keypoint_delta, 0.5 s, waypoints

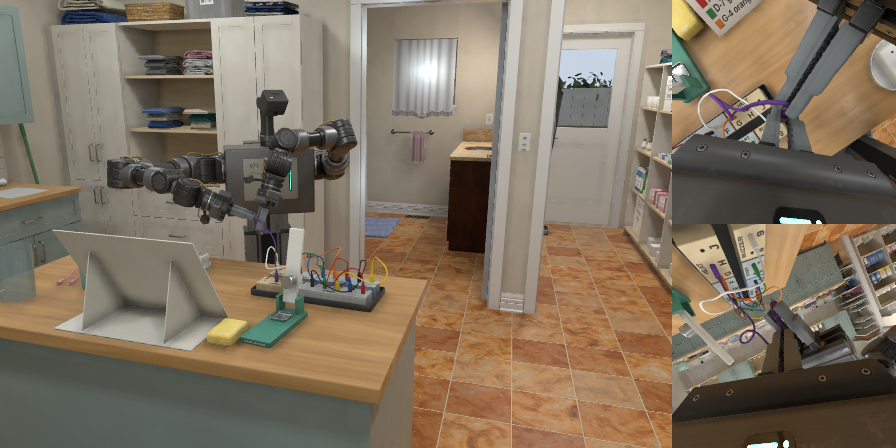R -270 399 1646, 93 37 6, 4 -24 97, 3. L -247 434 1650, -30 92 -26, -40 13 91, 11. Base. Camera 631, 0 25 97, 100 0 0

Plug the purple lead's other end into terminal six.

R500500500499510462502491540 L500500500504499491496501510 B500500500
